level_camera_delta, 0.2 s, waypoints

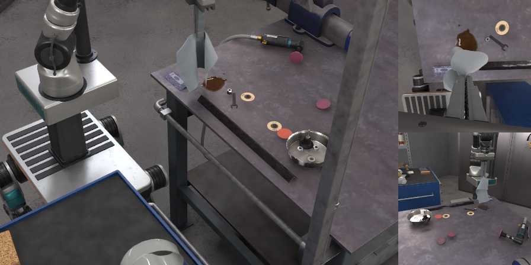R 13 1079 1685, -1 100 0, 43 0 -90, 3. Camera 2162, 1 67 74, 100 -1 0

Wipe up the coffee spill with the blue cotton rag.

R503500509500498499503
